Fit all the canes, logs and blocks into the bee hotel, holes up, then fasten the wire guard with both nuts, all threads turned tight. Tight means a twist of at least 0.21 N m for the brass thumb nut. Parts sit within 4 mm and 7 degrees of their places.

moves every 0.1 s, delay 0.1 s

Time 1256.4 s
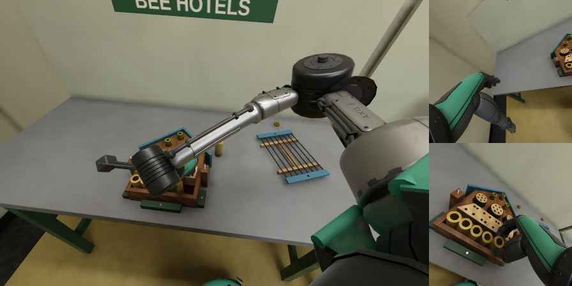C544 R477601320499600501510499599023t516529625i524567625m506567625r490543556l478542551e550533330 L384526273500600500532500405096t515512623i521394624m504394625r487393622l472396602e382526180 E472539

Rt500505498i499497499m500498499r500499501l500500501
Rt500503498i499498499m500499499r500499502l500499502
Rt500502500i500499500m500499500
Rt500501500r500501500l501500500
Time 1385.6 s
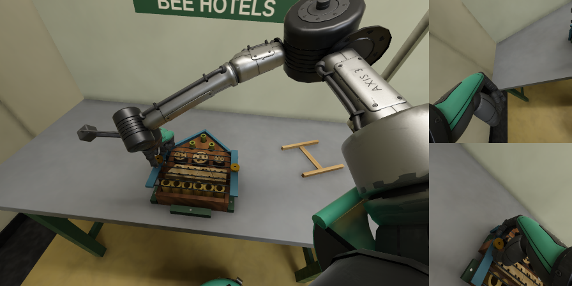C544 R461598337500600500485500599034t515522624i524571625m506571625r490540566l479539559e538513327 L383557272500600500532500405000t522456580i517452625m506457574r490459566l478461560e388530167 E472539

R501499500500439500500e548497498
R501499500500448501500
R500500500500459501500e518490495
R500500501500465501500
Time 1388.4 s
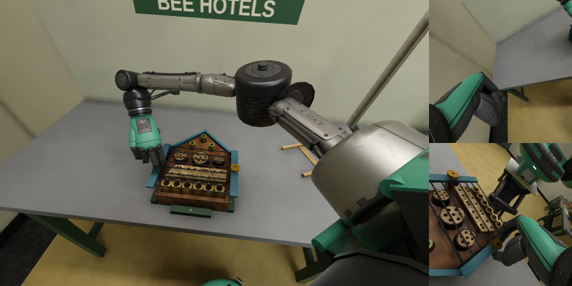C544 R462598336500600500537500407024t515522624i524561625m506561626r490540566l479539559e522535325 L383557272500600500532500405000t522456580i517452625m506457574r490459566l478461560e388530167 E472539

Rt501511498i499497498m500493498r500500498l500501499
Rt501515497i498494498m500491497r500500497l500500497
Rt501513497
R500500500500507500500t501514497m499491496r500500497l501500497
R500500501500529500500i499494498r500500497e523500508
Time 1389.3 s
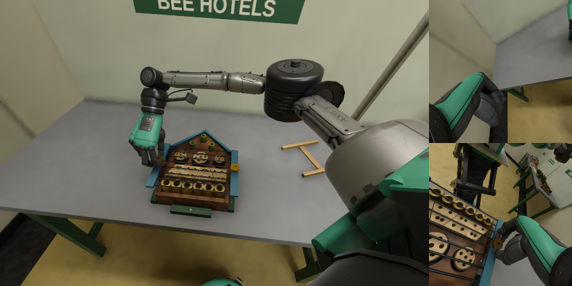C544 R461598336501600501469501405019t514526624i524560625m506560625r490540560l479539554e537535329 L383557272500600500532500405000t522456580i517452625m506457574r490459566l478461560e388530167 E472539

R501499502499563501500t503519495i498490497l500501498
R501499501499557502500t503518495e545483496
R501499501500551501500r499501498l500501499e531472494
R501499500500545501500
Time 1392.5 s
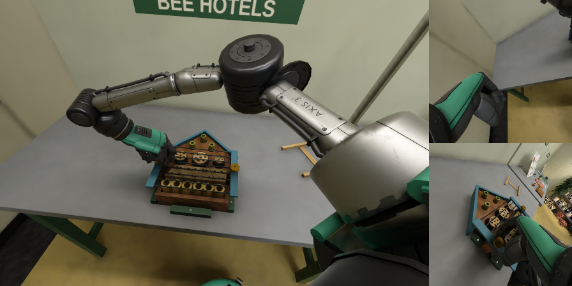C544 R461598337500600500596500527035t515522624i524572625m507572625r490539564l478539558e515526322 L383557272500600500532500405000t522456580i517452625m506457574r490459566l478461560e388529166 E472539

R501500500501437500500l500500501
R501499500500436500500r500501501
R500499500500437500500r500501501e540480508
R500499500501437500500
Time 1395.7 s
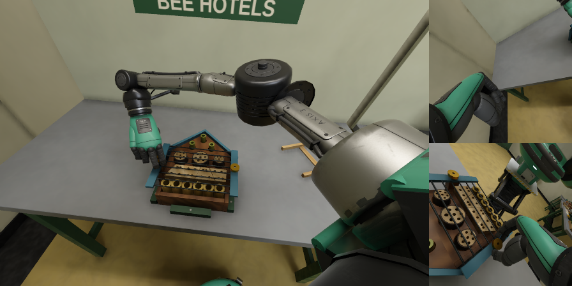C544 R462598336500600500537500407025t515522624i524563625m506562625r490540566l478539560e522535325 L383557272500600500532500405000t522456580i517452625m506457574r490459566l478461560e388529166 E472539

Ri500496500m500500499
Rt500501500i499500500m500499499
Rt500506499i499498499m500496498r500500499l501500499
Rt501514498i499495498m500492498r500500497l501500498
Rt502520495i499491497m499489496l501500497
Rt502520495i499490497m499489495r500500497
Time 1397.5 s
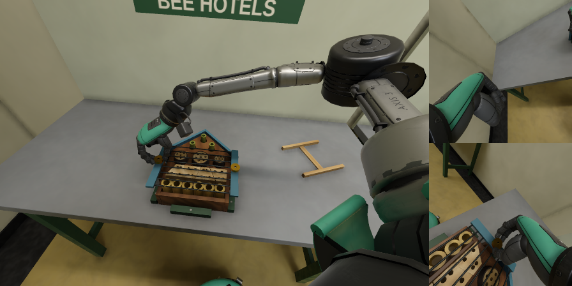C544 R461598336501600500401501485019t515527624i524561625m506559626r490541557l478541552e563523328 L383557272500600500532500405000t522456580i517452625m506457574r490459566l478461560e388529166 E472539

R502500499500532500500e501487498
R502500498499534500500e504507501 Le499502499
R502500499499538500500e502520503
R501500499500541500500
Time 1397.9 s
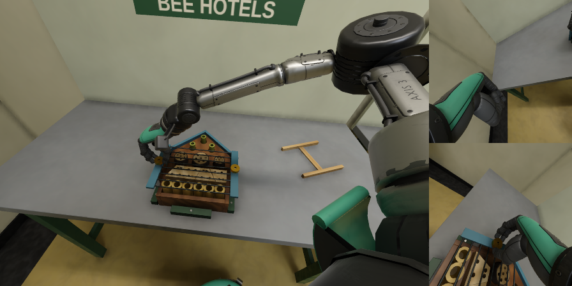C544 R461599337501600500405501530018t515527624i525561625m507559626r490542556l478542551e563518327 L382558272500600500532500405000t522456580i517452625m506457574r490459566l478461560e388529166 E472539

R501500499500548500500
R500500499500556500500e463502505
R500500499500562500500
R500500499501564500500e442503501
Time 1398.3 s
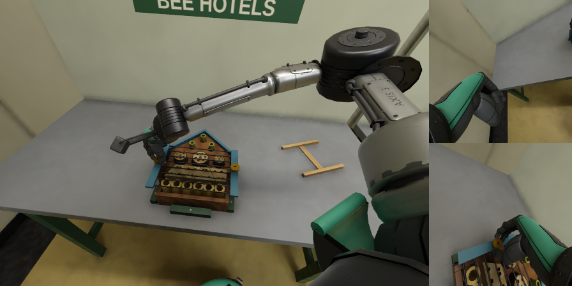C544 R461598337500600499444501583018t515526624i525560625m507559626r490542556l478542551e556522328 L383557272500600500532500405000t522456580i517452625m506457574r490459566l478461560e388530166 E472539

R499500499500564499500
R499500499500564499500t504520494r500501499
R498500498500564499500e449513491
R498501498500564499500i497491497m499488494e449498486
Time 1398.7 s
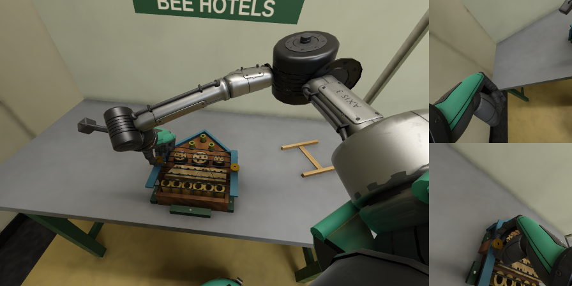C544 R462598337499600499529501596019t513526624i524559625m507559626r490542556l478542551e535526328 L383557272500600500532500405000t522456580i517452625m506457574r490459566l478461560e388530167 E472539

R497500498500565500500t503510498i499496499m499494498e456498485
R497500499500564500500t500499500i501500500m500499500r500499500e462500485
R497500499499549500500t500498500i501500500m501500500e473499488
R497500500499525500500t500497500i500501499m501500499
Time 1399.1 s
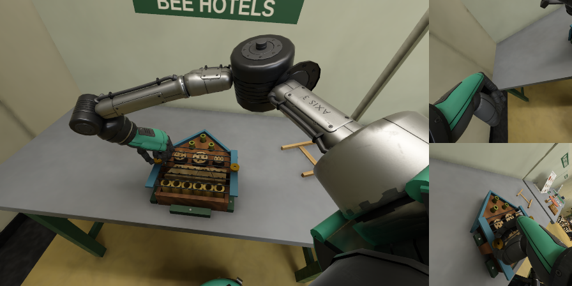C544 R462598337500600500593500537020t513526624i525561625m506561626r490543556l478542551e518526323 L383557272500600500532500405000t522456580i517452625m506457574r490459566l478461560e388530167 E472539

Rt500497500i499501499m500500499
Rt500496500i499502499m500500498
Rt501496500i500508500m499508498r500500503l500499501
Rt501499500i499509500m499508498r500499504l501498505
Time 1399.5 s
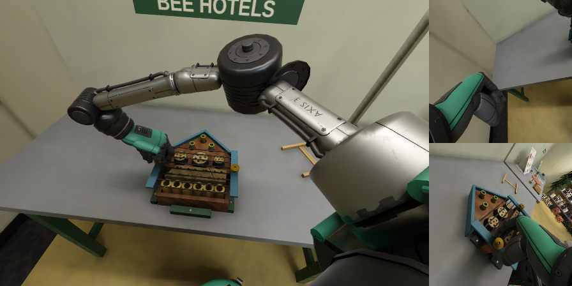C544 R461598337500600500599500516027t513522624i525563625m507565626r490542556l478542551e515526321 L382557272500600500532500405000t522456580i517452625m506457574r490459566l478461560e388530167 E472539

Rt501503500i499506500m499506499r500499507l500499504
Rt501502500m500502500r500499505l500500504
Ri500500501m500500501l500499504
R500500500501486500500m500499501r500500502l501499504
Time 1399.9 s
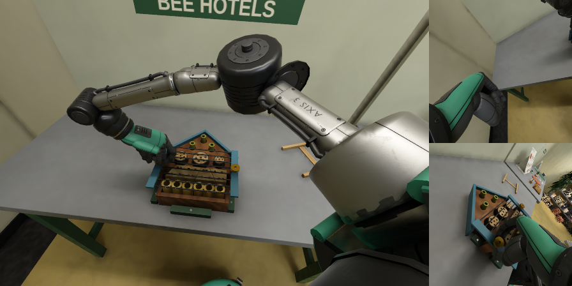C544 R461598337500600500599500516034t514523624i524571625m506572624r490541562l478540555e515526321 L383557272500600500532500405000t522456580i517452625m506457574r490459566l478461560e388530167 E472539

R500500500501464500500r500500502
R500499500501448500500r500500502
R501499500500442500500r500500502l500500501e528478508
R501499500500442500500
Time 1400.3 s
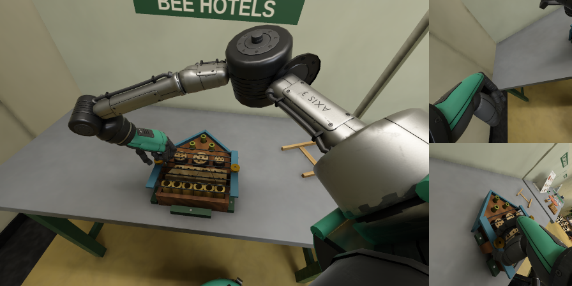C544 R461598337500600500583500555034t515523624i524571626m506571625r490541565l479539559e519522323 L383558272500600500532500405000t522456580i517452625m506457574r490459566l478461560e388530167 E472539

R500499500500442500500e536479507
R500499499501442500500
R500499499501442500500e545487505
R501499500500443500500
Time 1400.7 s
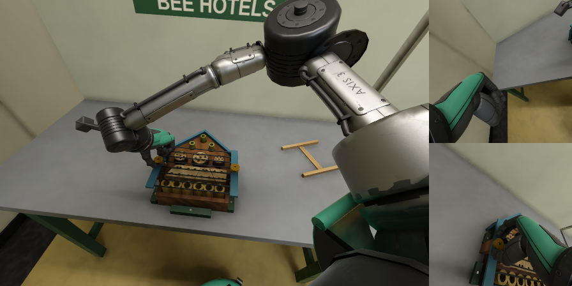C544 R461598337500600500516500599034t515523624i524571626m506571625r490541566l479539560e533514326 L383557272500600500532499405000t522456580i517452625m506457574r490459566l478461560e388530167 E472539

R501499500500443500500e550494501
R501499500500444500500
R500500500500445500500e537497497
R500500500500451501500e522491495
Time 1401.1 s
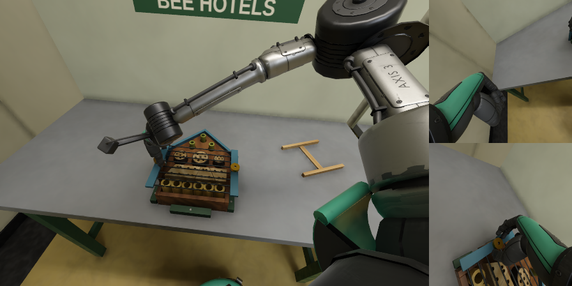C544 R461598336501600500440501580034t515523624i524571626m506571625r490541566l479539560e552511326 L383557272500600500532500405000t522456580i517452625m506457574r490459566l478461560e388530167 E472539

R500499501500461501500
R500499501499470501500
R500499502499473500500
R499499502500472500500e510521505
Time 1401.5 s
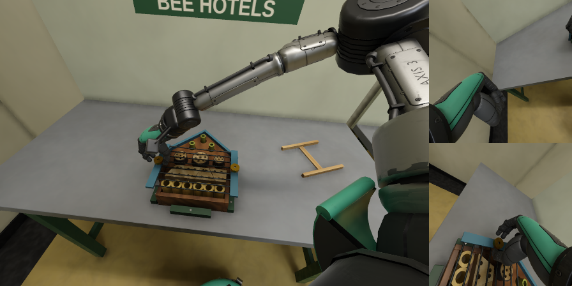C544 R461598336501600500406501533034t515523624i524571626m506571625r490541566l479539560e558508325 L383557272500600500532500405000t522456580i517452625m506457574r490459566l478461560e388530167 E472539

R500500501501470500500e516542509 Le500500500
R502501500500468500500e516551508
R502501500500466500500e506548506
R501500500500459500500e493543505
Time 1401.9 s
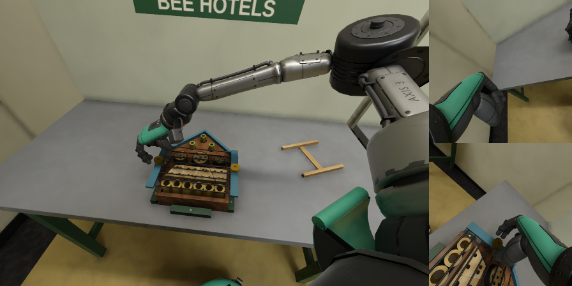C544 R461598336501600500400501492034t515523624i524571626m506571625r490541566l479539560e563521327 L383557272500600500532500405000t522456580i517452625m506457574r490459566l478461560e388529167 E472539

R500500500500450500500
R499500499500444501500
R499500499500442501500e450512503
R500500499500441500500
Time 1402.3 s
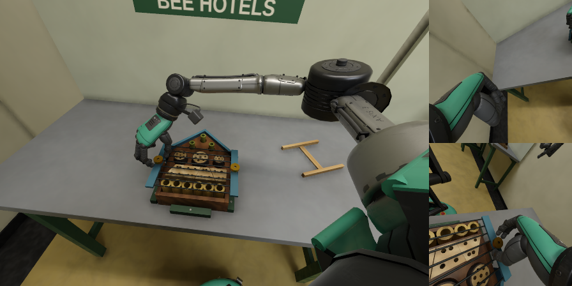C544 R462598336500600500426500433034t515523624i524571626m506571625r490541566l479539560e555535329 L383557272500600500532500405000t522456580i517452625m506457574r490459566l478461560e388529166 E472539

R500499499501442500500i500497500m500499500
R500500499501457500500t500504501i500493500m500495500
R500500500501479499500e477496496
Rt500504500i500493499m500495500
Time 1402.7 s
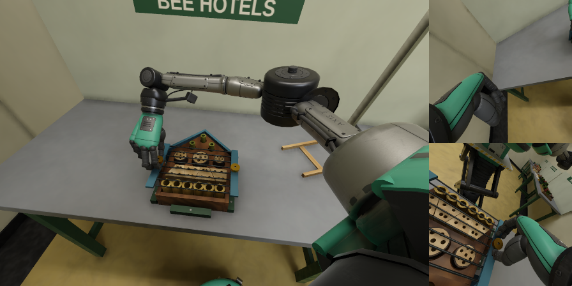C544 R462598336499600499491499400031t515523624i524568626m506570625r490541566l479539560e535538328 L383557272500600500532500405000t522456580i517452625m506457574r490459566l478461560e388529167 E472539

Rt500500499i500493500m500495500
Rm500495500
Ri500499500m500495500
Rm500495500
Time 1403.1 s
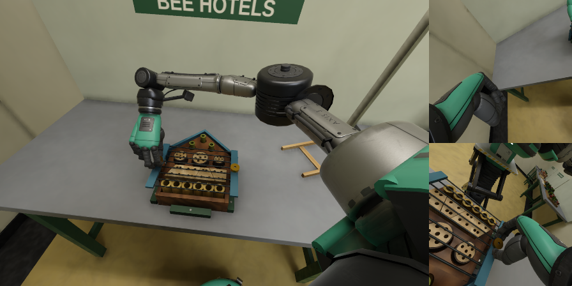C544 R462598336500600499496499400023t515524624i524561626m506563625r490541566l479539560e532537328 L383557272500600500532500405000t522456580i517452625m506457574r490459566l478461560e388529167 E472539

Rt500505500i499495499m500498499
Rt501512498i498491498m500496497r500500497l500500498
R500500501500501500500t501513498m500495497l501500497
R500500501500517500500t501514497i498491497m500493497
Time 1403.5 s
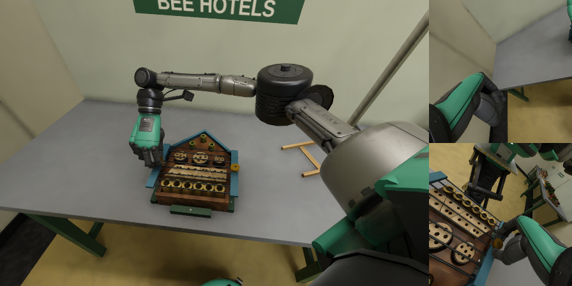C544 R462598336500600500496500400021t515525624i524560626m506562625r490541565l479539559e533537328 L383557272500600500532500405000t522456580i517452625m506457574r490459566l478461560e388529167 E472539

R499500501500539500500t501515496i498489496m500492497r500500497l501501497
R500499501500554500500t501517495i498488496m499491496e554497505
R500499502500559500500t502519494i498487495m499490496r500500497l500500498
R500499502500559501500r500500497l500500498e553487498
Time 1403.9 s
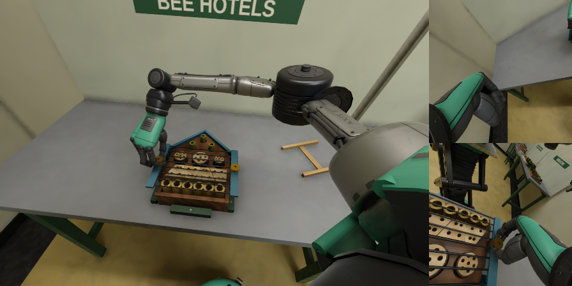C544 R461598336501600500454501411019t515527624i524560626m506562625r490541561l479540556e545537330 L383557272500600500532500405000t522456580i517452625m506457574r490459566l478461560e388529167 E472539

R500499502500558501500l500500498
R500499502500552501500r499501497l500501498e530474495
R500499502500544501500
R501499502500538501500
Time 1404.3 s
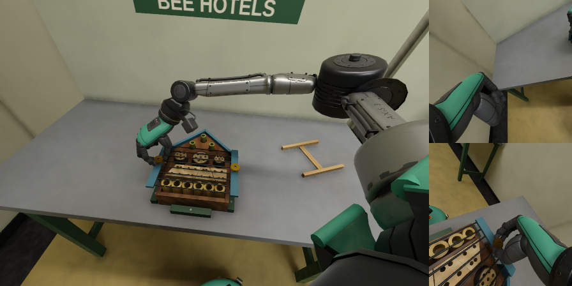C544 R461598336501600500405501470018t515527624i525559626m506562625r490541558l479540553e562530329 L383557272500600500532500405000t522456580i517452625m506457574r490459566l478461560e388529167 E472539

R501499502500536501500r500501498l500501498e501470496
R501499501500535500500
R501499501500534500500
R501500501500534500500
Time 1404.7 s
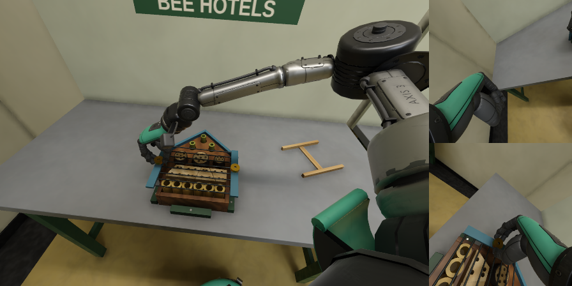C544 R461598336500600499402501521018t515527624i525559626m506562625r490542556l478541551e564519327 L383557272500600500532500405000t522456580i517452625m506457574r490459566l478461560e388529167 E472539

R501500501500540500500e487500502
R501499501500549500500
R501499501500556500500e463501504
R500500501500559500500
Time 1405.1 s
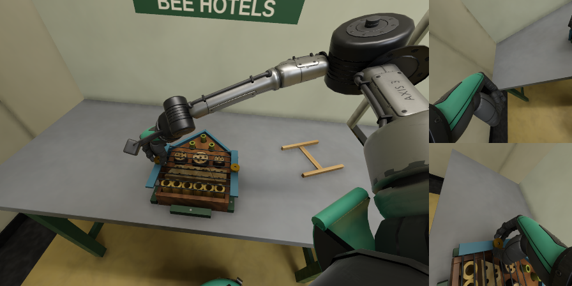C544 R461598337500600499429501570018t515527624i525559626m506562625r490542556l478541551e558518328 L383557272500600500532499405000t522456580i517452625m506457574r490459566l478461560e388529167 E472539

R500500500500559499500e448504501
R501500500500559499500
R501500499500559499500e450510495
R500500499499559500500i497490496m500491496r500501500
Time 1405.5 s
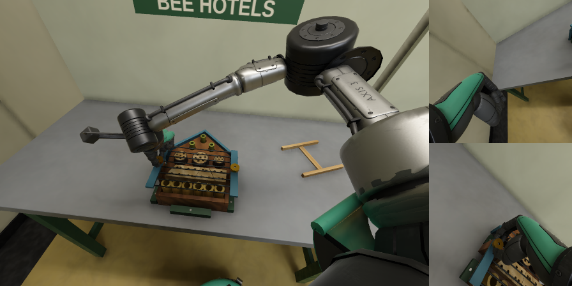C544 R461598337500600500503500600018t514526624i525558625m506561625r490542556l478541551e540521328 L383557272500600500532499405000t522456580i517452625m506457574r490459566l478461560e388529167 E472539

R500500499499559500500t502509498i499495498m500496498e459514491
R500500498499559500500t501500500i501500500m500499500r500499500e460507488
R499500498499545499500t501499500i501501500m500501500r500499500
R498500498499523500500t501498500i500502500m500501500
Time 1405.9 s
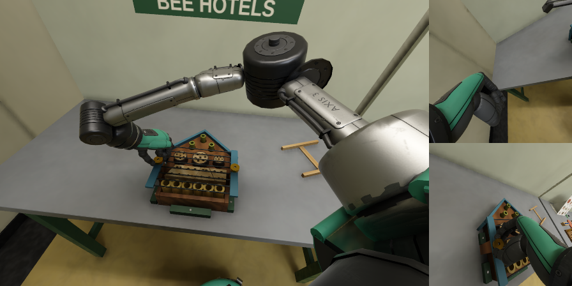C544 R461598337500600501576500566020t513526624i525559625m506562625r490542556l478541551e523525325 L383557272500600500532500405000t522456580i517452625m506457574r490459566l478461560e388529167 E472539

Rt500497500i499502500m500500499
Rt500496500i499503500m499501499
R500500499t500495500i499511499m500506499r500499504l500499503
Rt501498500i500512499m500506499r500499503
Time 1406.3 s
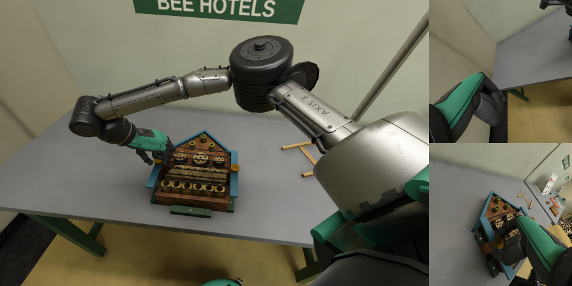C544 R461598337500600501587500549026t514523624i525562626m506566626r490542556l478541551e519526323 L383557272500600500532500405000t522456580i517452625m506457574r490459566l478461560e388529166 E472539

Rt501503501i499507500m500503500r500499507l501498506
Rt501501500i499503500m500502500l500500504
Ri499499500r500500503l500500503
R500499500500485500500t500499500i500499500r500500502l500500502
